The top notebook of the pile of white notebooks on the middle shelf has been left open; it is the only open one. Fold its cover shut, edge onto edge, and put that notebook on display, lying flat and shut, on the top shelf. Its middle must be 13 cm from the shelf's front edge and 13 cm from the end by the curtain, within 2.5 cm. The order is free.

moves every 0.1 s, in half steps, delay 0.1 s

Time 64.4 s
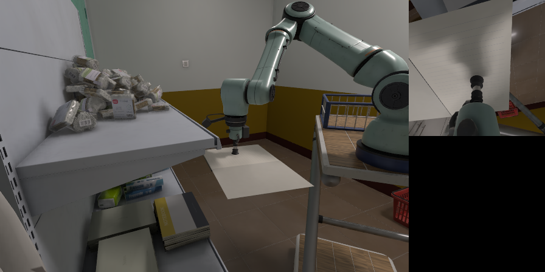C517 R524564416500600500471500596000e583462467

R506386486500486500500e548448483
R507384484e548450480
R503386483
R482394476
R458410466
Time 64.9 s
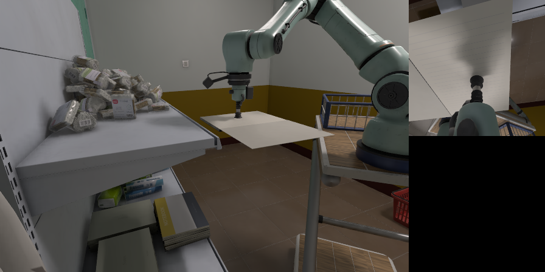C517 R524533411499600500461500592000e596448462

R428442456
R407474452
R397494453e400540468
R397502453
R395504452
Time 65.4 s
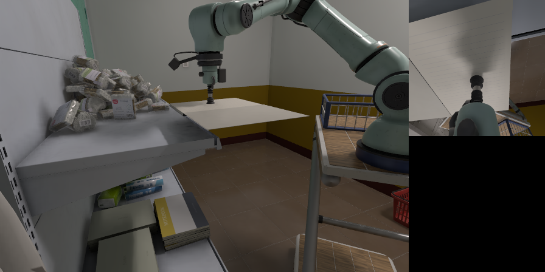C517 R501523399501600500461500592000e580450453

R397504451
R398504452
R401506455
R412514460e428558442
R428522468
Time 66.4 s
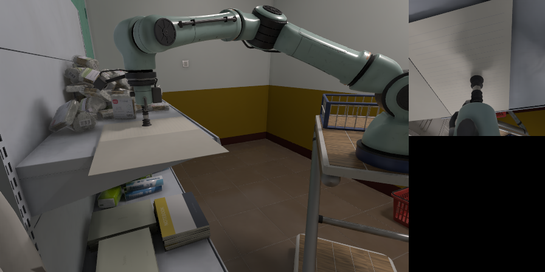C517 R464533381500600500461500592000e546473429

R503504503
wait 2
R503502503500500500530
R503500503
R503498503
R503492503
R507480499
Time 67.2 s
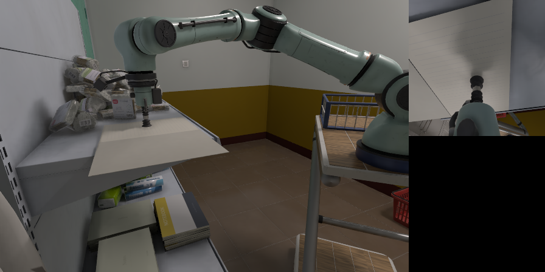C517 R464533381500600500461500592040e546473429

R514470494499500501500
R531462486496500510500
R549460476493500521500e548450540
R564472467487502530500
R571490463486502534500
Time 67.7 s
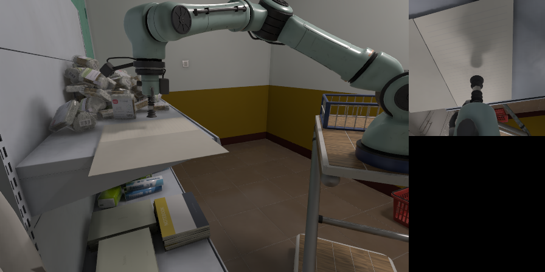C517 R472525377489599496461499592040e556462436

R575496462486502534500
R574496460484502535500e569442521
R572498462484500535500e566444510
R572500462487500535500e566442496
R572500462486502534500e555454496
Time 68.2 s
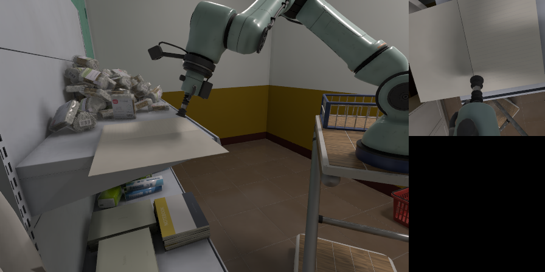C517 R491524366456588484463499593040e575445440

R574504460484502533500e528490520
R571516460486500534500e487542550
R561528459484500535500
R547542459484500535500
R532554462486500531500
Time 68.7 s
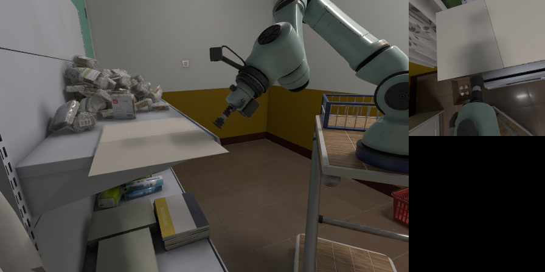C517 R509530355431567474464499593040e569458450

R510554462490500518500
R486546463
R466526469
R455504477501500501500
R459482484e493498484
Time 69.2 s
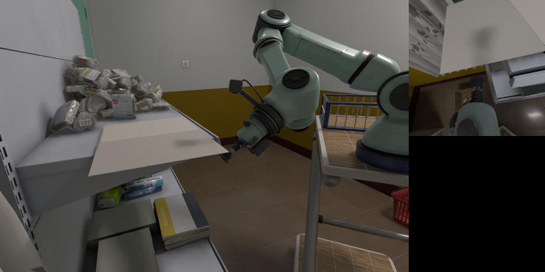C517 R508541346424558471464500593040e555472446

R470462490
R486448497
R497436503
R499424513e548442506
R494418523e558442513
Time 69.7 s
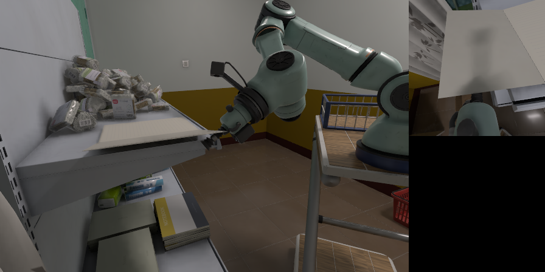C517 R500529344423558471464500593040e561461444

R489422537
R486430551
R480440562
R476452572
R475472579
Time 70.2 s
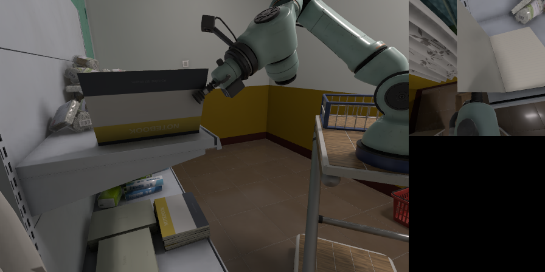C517 R496512355424558471464500593040e576450449

R475488582
R476502583e530520547
R485508581
R511494574
R537474559
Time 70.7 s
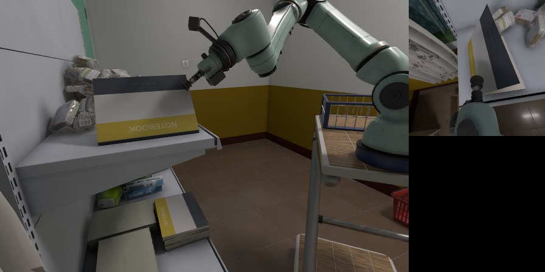C517 R489510379424558471464500593040e591451461

R538472541
R525480525
R513490513
hold
hold
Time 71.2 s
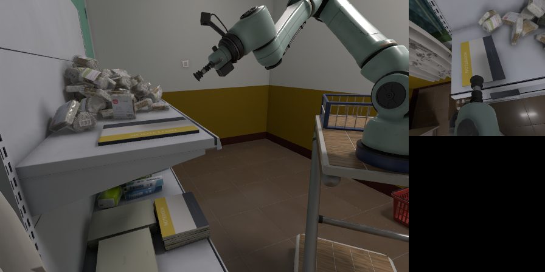C517 R496505388423557471464500593040e601446462

hold
hold
hold
hold
hold
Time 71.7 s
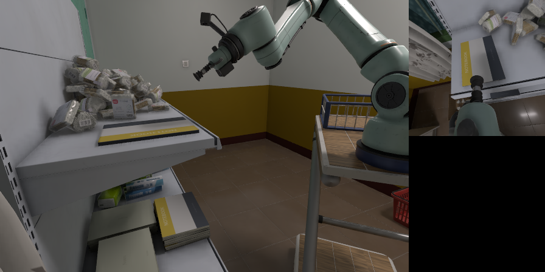C517 R496505388423558471464500593040e601446462

hold
hold
hold
hold
hold
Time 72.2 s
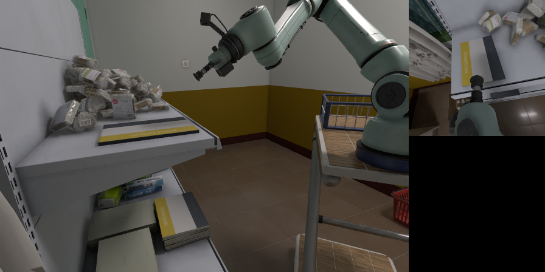C517 R496505388423558471464500593040e601446462

done
